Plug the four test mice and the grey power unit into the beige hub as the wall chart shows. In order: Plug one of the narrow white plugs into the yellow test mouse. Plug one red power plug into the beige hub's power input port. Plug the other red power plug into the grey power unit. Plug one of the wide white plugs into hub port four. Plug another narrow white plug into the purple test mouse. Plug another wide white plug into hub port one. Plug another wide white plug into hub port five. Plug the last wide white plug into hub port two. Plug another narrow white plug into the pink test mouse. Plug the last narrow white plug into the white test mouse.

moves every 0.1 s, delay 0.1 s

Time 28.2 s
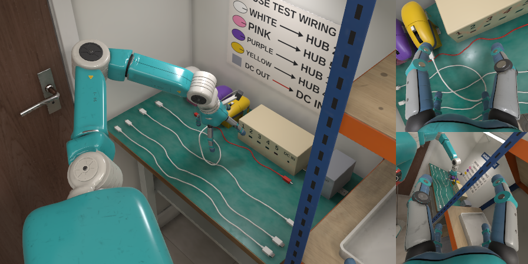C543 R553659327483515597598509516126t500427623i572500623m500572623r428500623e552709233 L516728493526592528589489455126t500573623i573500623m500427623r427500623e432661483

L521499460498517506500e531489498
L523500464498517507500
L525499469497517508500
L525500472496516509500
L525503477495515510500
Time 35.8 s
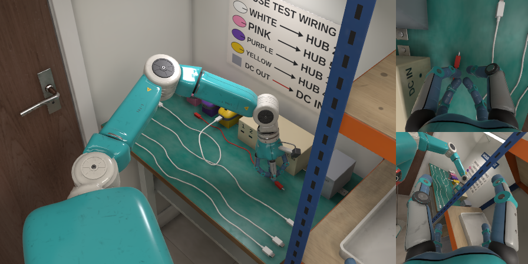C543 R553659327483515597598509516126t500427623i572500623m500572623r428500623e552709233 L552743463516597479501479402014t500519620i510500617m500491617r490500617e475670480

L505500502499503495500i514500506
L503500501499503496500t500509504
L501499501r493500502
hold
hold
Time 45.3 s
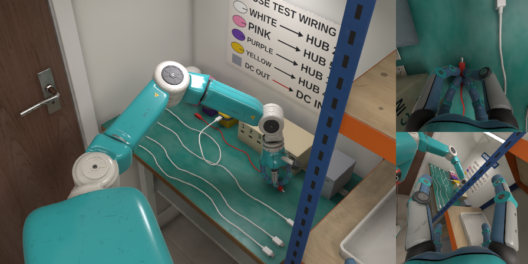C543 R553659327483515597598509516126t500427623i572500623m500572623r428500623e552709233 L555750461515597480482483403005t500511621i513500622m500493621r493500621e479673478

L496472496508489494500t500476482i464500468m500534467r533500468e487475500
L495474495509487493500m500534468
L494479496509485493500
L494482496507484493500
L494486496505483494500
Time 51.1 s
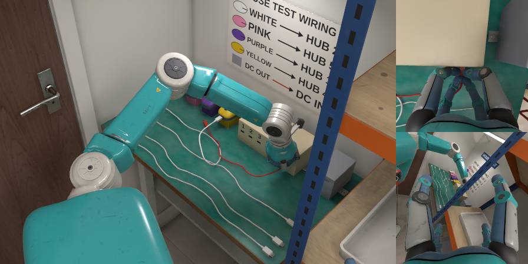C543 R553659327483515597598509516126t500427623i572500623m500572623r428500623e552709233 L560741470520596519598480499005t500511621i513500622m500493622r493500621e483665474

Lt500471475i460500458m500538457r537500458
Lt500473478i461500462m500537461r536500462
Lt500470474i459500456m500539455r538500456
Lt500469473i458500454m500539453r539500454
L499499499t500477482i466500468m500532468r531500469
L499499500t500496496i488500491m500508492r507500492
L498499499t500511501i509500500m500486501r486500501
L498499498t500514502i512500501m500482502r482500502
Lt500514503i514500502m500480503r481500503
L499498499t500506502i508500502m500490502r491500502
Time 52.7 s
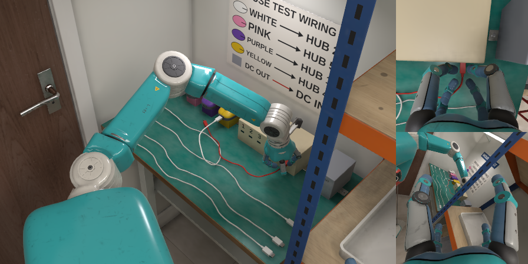C543 R553659327483515597598509516126t500427623i572500623m500572623r428500623e552709233 L559739470521596519598479501024t500520621i517500620m500482621r482500620e481663475

L481479494496487491500
L482484497495486491500m500497501r497500501
L489492498497491495500
L496497499
hold
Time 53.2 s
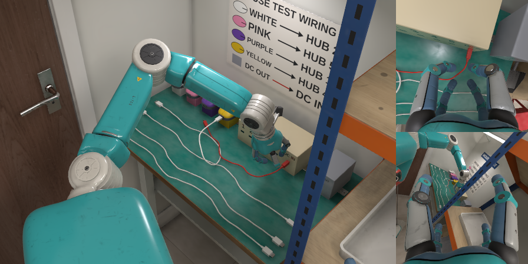C543 R553659327483515597598509516126t500427623i572500623m500572623r428500623e552709233 L551730467530594519592466521034t500524623i524500623m500477623r477500623e470657478

hold
hold
L495497500499496498500
L490495501497491496500
L485495503496487495500
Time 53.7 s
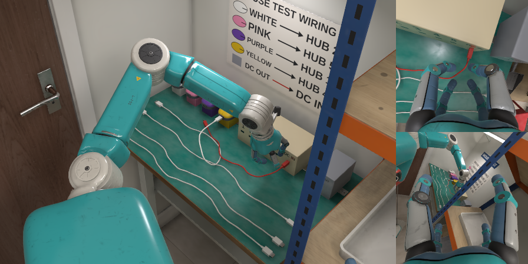C543 R553659327483515597598509516126t500427623i572500623m500572623r428500623e552709233 L550729467531593519590465525034t500524623i524500623m500476623r477500623e469657478

L483495504495485495500
L482496506495483495500
L482497507495482495500
L482499508495482496500
L482500509495482497500
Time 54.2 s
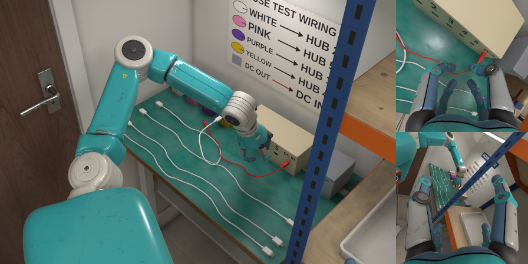C543 R553659327483515597598509516126t500427623i572500623m500572623r428500623e552709233 L541728470533592521574461554034t500524623i524500623m500476623r477500623e458657481

L483500510495482498500
L484501510495482499500
L484503510495482500500
L484505511495482502500e493500501
L485506511496482504500e498499500
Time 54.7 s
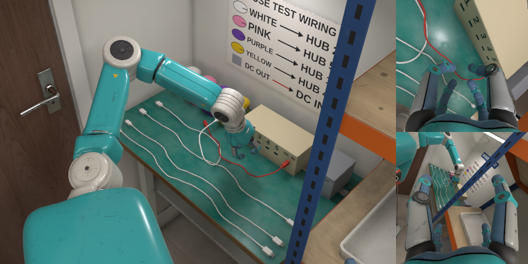C543 R553659327483515597598509516126t500427623i572500623m500572623r428500623e552709233 L532730476528593523550466579034t500524623i524500623m500476623r477500623e451659483

L487506510497482505500e503498499
L488508509498483507500e507500499
L489510510498484509500
L491511509498485511500
L492511508499485512500
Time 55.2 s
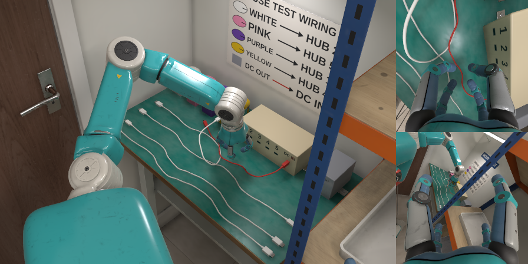C543 R553659327483515597598509515126t500427623i572500623m500572623r428500623e552709233 L525735481508597524526475593034t500524623i524500623m500476623r477500623e453659483

L493512507500486512500
L494511507501488512500
L495509506501491511500
L497506503501494508500
L498503501501497504500
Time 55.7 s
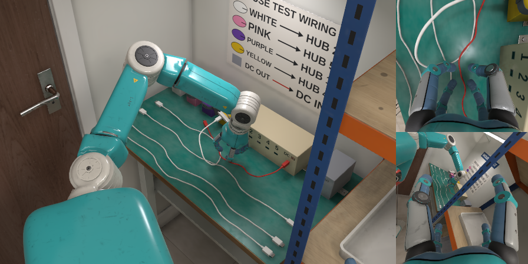C543 R553659327483515597598509515126t500427623i572500623m500572623r428500623e552709233 L521741485482596523509478597034t500524623i524500623m500476623r477500623e464661481

hold
hold
hold
L500499500500499500500t500496500i496500500m500504500r504500500
L500500500499498499500t500495500i495500500m500505500r505500500
L499502499499497499500t500495500i495500500m500505500r505500500
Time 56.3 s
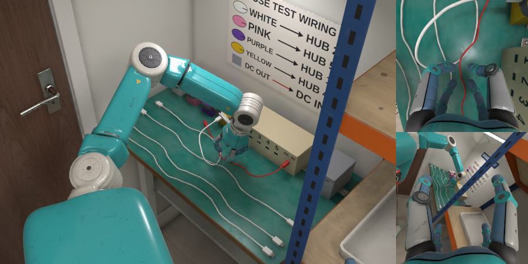C543 R553659327483515597598509515126t500427623i572500623m500572623r428500623e552709233 L521742485479595523508478597032t500523623i523500623m500477623r477500623e466661481

L499502498499496499500t500495500i495500500m500505500r505500500
L500502498499496499500t500495500i495500500m500505500r505500500
L500503498499496499500t500495500i495500500m500505500r505500500
L500504498499496499500t500495500i495500500m500506500r505500500
L499504498499496499500t500495500i495500500m500506500r505500500
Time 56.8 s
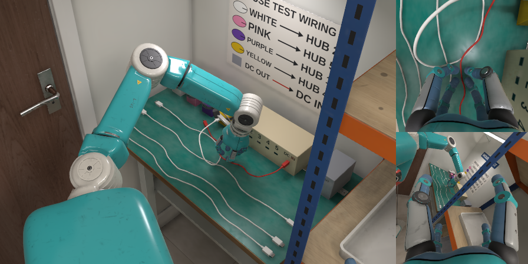C543 R553659327483515597598509516126t500427623i572500623m500572623r428500623e552709233 L521744485479596520500480598017t500515623i516500623m500484623r485500623e466662481

L499506498499497499500t500495500i494500500m500506500r505500500
L499509499500498500500t500495500i494500500m500506500r506500500
L500510500500499500500t500495500i494500500m500506500r506500500
L500509500t500495500i494500500m500506500r506500500
L499506500t500498499i496500498m500504498r504500498
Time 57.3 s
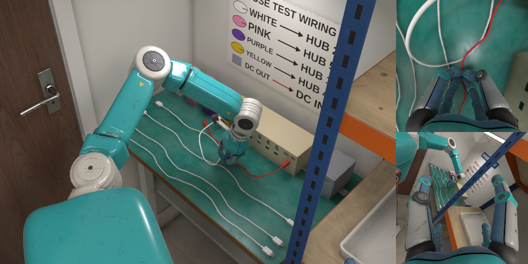C543 R553659327483515597598509516126t500427623i572500623m500572623r428500623e552709233 L521748484479596518495481598002t500508624i509500624m500492624r491500624e468664481

L499504500t500484490i477500484m500523484r523500484
Lt500471477i461500463m500539462r539500463
Lt500464462i455500440m500544439r544500440
Lt500466466i457500445m500543444r543500445
Lt500471474i460500457m500540455r540500456
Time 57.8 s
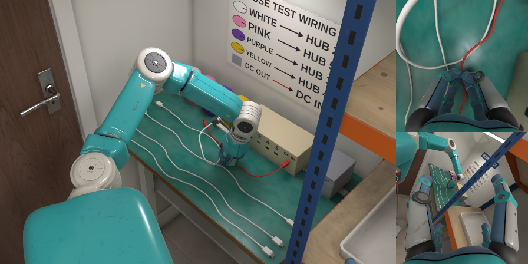C543 R553659327483515597598509516126t500427623i572500623m500572623r428500623e552709233 L521751484479596518495481598000t500503622i506500623m500495623r494500623e468665481

L500499499t500474478i462500462m500538461r538500462
L502499496t500471474i460500456m500541454r541500455
L506500492t500469469i457500448m500543447r543500448
L511500487500501500500t500466465i456500441m500544440r544500441
L514500484500502500500e517499493
L516500482499503500500t500467465e520499491
L518500481499503500500
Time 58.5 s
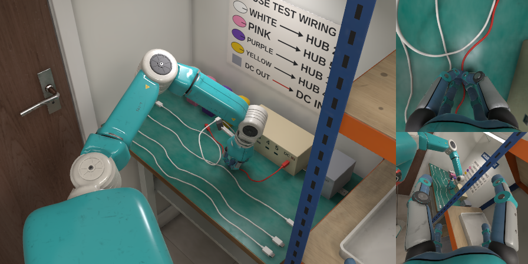C543 R553659327483515597598509515126t500427623i572500623m500572623r428500623e552709233 L525751479479596518497481598000t500503622i506500623m500495623r494500623e473665480

L518500480499502500500
L517500480499502500500
L517500480499503501500
L517500481499503501500
L517500481500503500500
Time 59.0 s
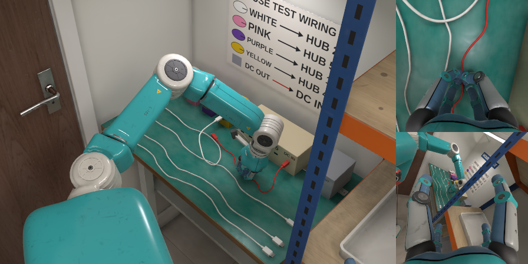C543 R553659327483515597598509515126t500427623i572500623m500572623r428500623e552709233 L534751470479596518502482598000t500503621i506500623m500495623r494500623e483666475

L516500482500502500500
L513500485499502500500
L509500490
L504500494
hold
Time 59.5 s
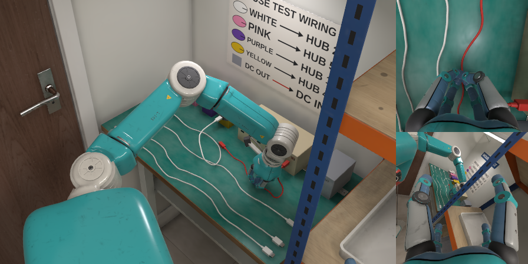C543 R553659327483515597598509515126t500427623i572500623m500572623r428500623e552709233 L542751462479596518505483598000t500503621i506500623m500495623r494500623e490668470

hold
hold
L503500495
L506500492
L507500491
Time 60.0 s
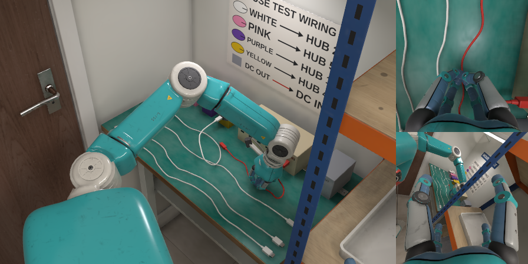C543 R553659327483515597598509516126t500427623i572500623m500572623r428500623e552709233 L543751461479596518505483598000t500503621i506500623m500495623r494500623e491668469

L506500492
L503500494
hold
L500500499
hold
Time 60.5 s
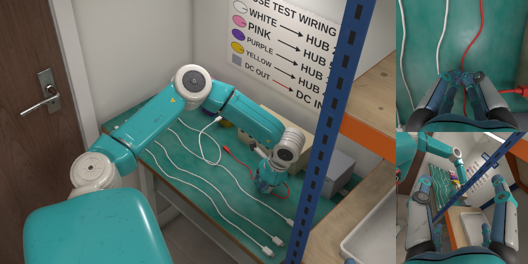C543 R553659327483515597598509516126t500427623i572500623m500572623r428500623e552709233 L545751458479596518505483598000t500503621i506500623m500495623r494500623e494668467

L499498500t500468467i457500443m500544441r543500442
L497489502500501497500t500477478i464500461m500536460r536500461
L494479507501501494500t500501495i488500487m500513486r512500487
L490475512501501489500t500519501i515500499m500484499r485500499
L487477514501501484500t500519502i518500501m500480500r481500500
L486482515501502482500m500478502r480500502
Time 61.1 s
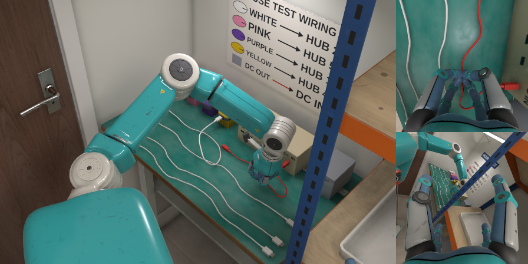C543 R553659327483515597598509516126t500427623i572500623m500572623r428500623e552709233 L543743462492598519504481598010t500513621i511500620m500489621r489500621e486663471

L486485517501502483500m500489502r490500502
L483485524502503486500m500497501r497500501
L479486531503504490500m500501500e453495514
L480489533503505501500r501500500e472497507
L485493531503505511500m500501500e495499501
